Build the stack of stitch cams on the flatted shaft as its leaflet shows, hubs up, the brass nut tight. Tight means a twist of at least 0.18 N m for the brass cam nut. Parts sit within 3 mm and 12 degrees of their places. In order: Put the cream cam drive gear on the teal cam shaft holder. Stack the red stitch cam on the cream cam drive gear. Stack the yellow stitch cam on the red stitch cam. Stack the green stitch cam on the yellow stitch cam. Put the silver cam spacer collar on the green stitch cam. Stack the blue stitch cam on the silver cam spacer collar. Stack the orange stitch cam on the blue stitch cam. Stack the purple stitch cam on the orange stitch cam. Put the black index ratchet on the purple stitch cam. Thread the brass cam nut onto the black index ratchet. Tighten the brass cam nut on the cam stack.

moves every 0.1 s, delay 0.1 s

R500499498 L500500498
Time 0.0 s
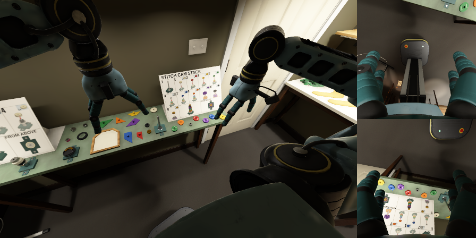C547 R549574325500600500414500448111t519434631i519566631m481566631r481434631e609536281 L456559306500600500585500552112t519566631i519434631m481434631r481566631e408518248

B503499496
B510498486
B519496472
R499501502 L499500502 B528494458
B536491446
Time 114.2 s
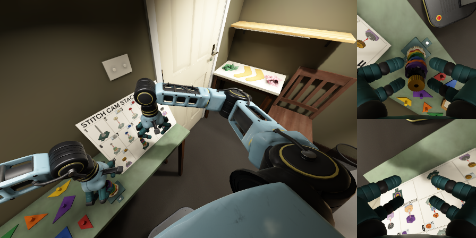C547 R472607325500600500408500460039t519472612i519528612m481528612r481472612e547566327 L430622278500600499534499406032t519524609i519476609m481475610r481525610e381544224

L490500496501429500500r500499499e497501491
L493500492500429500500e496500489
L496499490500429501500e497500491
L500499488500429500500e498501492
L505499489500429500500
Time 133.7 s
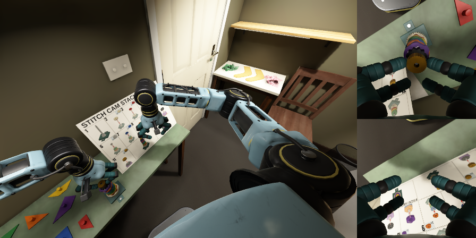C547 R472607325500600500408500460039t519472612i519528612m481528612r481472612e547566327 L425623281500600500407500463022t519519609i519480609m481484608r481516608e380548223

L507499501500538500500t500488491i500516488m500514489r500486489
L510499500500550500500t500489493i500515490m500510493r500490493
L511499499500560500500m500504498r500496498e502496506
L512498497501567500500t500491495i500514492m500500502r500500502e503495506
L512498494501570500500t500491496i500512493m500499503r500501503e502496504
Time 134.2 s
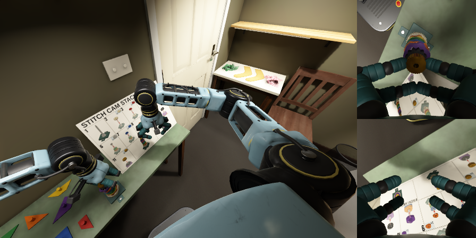C547 R472607325500600500408500460039t519472612i519528612m481528612r481472612e548566327 L429623281500600500405500532019t519517608i519482608m481494602r481507602e381547225

L511499492500572500500t500492496i500511494m500498502r500501502e502497504
L509499490500572500500t500492496i500510494r500502501e501496502
L507500489500572501500t500493496i500509495m500498501r500502501
L505499488500572500500m500498501r500502501
L503499487500572500500i500508495r500502501
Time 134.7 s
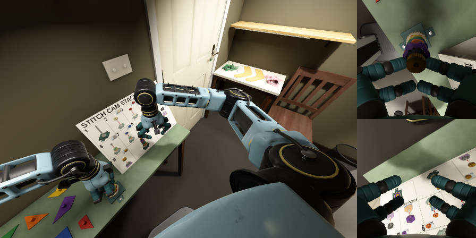C547 R472607325500600500408500460039t519472612i519528612m481528612r481472612e548566327 L432623278500600500479500598020t519517609i519481609m481491604r481509604e381546225

L500499487500572500500t500494497
L497499487500572500500
L495499488500572500500t500493497i500509495e497495490
L493499490500572500500t500493496
L491500492500572500500
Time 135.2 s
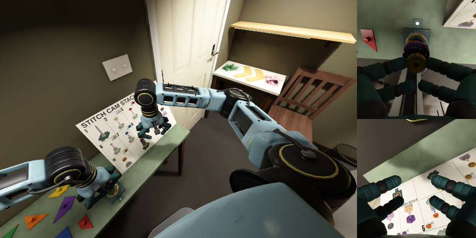C547 R472607325500600500408500460039t519472612i519528612m481528612r481472612e547566327 L430623273500600500574500568020t519517609i519481609m481491605r481510605e380545221

L490499494500572500500
L489500496501572500500
L489500498500572500500e497497491
L489500501500572500500e498496494
L489499503500572500500e500496498
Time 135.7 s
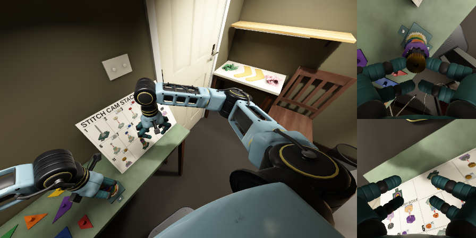C547 R472607325500600500408500460039t519472612i519528612m481528612r481472612e547566327 L426622272500600500596500472020t519517609i519481609m481491605r481510605e379544217

L490499506500572500500e500497500
L492500508500572500500e500498502
L494500509500572500500e502498506
L496500511500572500500e501498506
L499499511500569500500e502498508
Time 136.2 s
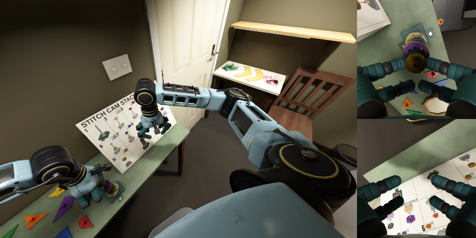C547 R472607325500600500408500460039t519472612i519528612m481528612r481472612e547566327 L423623275500600500535500406020t519517609i519481609m481491605r481510605e379543217

L501499510500564500500e503499510
L502499508500553500500e503499509
L503500506500542500500
L502500504500526500500
L502499502
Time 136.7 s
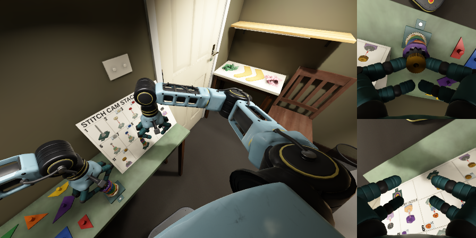C547 R472607325500600500408500460039t519472612i519528612m481528612r481472612e547566327 L423623279500600500454500411020t519517609i519481609m481491605r481510605e380543221

hold
hold
L501499500500500500500
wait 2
L501500499500497500500t500497498i500505497
L501500499500492500500t500500499i500500499
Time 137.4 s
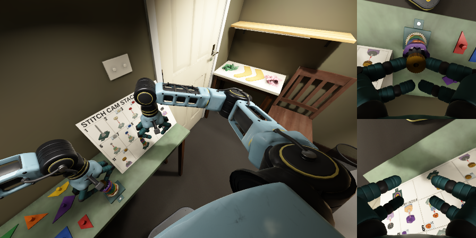C547 R472607325500600500408500460039t519472612i519528612m481528612r481472612e547566327 L423623279500600500450500413020t519517609i519481609m481491605r481510605e380543221

L500499497500483500500t500502500i500498500m500498500r500502500
L499499495500472500500t500504500i500496500m500495500r500505500
L499499493500459500500t500507500i500493501m500489502r500511502
L500500491500447500500t500507500i500495501m500489503r500511503e499500495
L501500489500438500500t500503500i500498500m500490503r500509503e498500493
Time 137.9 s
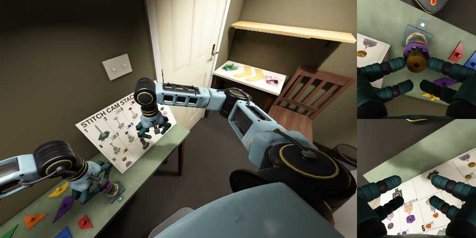C547 R472607325500600500408500460039t519472612i519528612m481528612r481472612e547566327 L423623277500600500483500401031t519523609i519476609m481484606r481516606e379543219

L503500488500432500500m500494503e498500493
L505499489500429500500m500496502r500503502e498501494
L507499490500428500500e499502497
L509499491500428500500e501502501
L510500493500429500500e501502503
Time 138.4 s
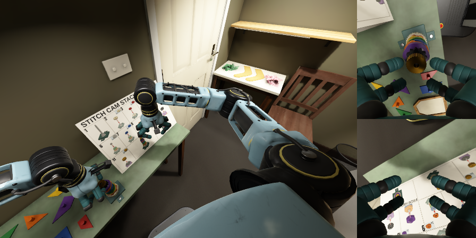C547 R472607325500600500408500460039t519472612i519528612m481528612r481472612e547566327 L424622274500600500565500424033t519525609i519475609m481476609r481523609e379543217

L511500495500429500500e500502503
L511500497500429500500e502503507
L512500499500428500500e501503507
L512499502500428500500e502503509
L511499504500428500500e503503511
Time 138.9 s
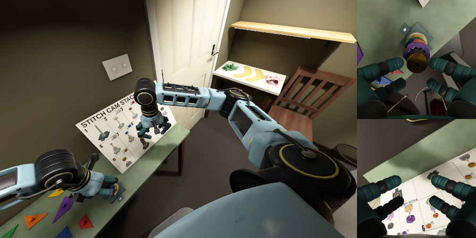C547 R472607325500600500408500460039t519472612i519528612m481528612r481472612e547566327 L428623272500600500597500526033t519525609i519475609m481476609r481524609e379544219

L510499506500428500500e503503511
L508500508500429500500e503502511
L506500509500428500500e504502512
L504500510500428500500
L502499510500428500500
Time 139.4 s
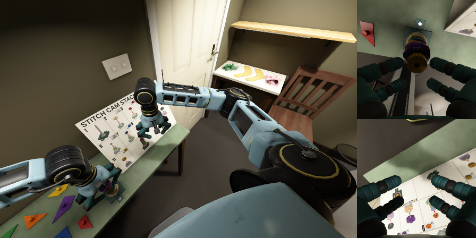C547 R472607325500600500408500460039t519472612i519528612m481528612r481472612e547566327 L431623275500600500528500596033t519525609i519475609m481476609r481524609e381545223

L499500510500429500500
L497499510500429500500e502503505
L495500509500429500500e502502504
L494500508500428500500e501502502
L492500506500428501500e499501499
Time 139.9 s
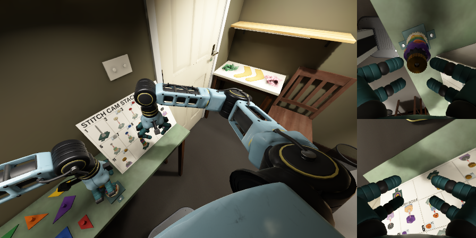C547 R472607325500600500408500460039t519472612i519528612m481528612r481472612e547566327 L431623280500600499432501574033t519525609i519475609m481476609r481524609e381547225

L490499504500429501500
L490499502500432500500
L490499500501437500500
L492500498501447500500
L494500498500459500500
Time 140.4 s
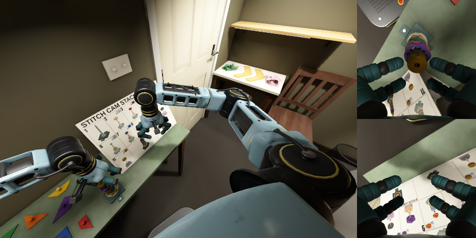C547 R472607325500600500408500460039t519472612i519528612m481528612r481472612e547566327 L426623281500600500401500485033t519525609i519475609m481476609r481524609e380548223

L496500498500474500500
hold
hold
hold
hold
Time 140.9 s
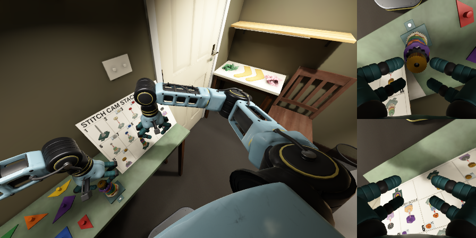C547 R472607325500600500408500460039t519472612i519528612m481528612r481472612e547566327 L425623281500600500410500456033t519525609i519475609m481476609r481524609e380548222

Lt500494500i500506500m500505500r500495500
L501499499500501500500t500490500i500510500
L501499499500502500500t500494500i500505500m500505500r500495500
L502499499500503500500t500497500i500505500m500505500r500495500
L502500499500504500500t500501499i500500499m500505500r500495500
L502500500500505501500t500496497i500505497m500503498r500497498
